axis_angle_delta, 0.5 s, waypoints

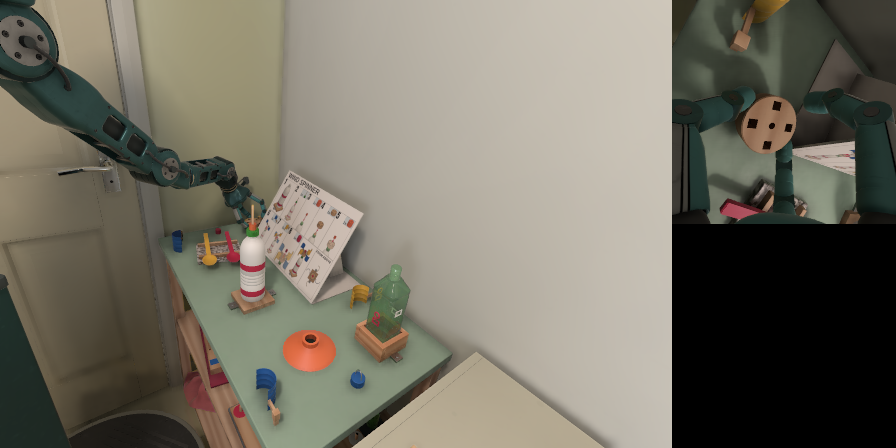R 684 -88 55, 28 -51 -81, -57 -77 29, 55, tips 0 -39 152, 25 15 151, -35 20 152. Base. Camera -305 -602 587, 88 19 -43, 26 -96 11

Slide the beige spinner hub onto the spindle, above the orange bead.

position: 0.0 0.0 5.2; gripper: 3.6; thumb: 0.0 1.0 -0.2; index: -0.4 -0.3 -0.1; middle: 1.3 -0.7 -0.3
base: 0.0 0.0 0.0
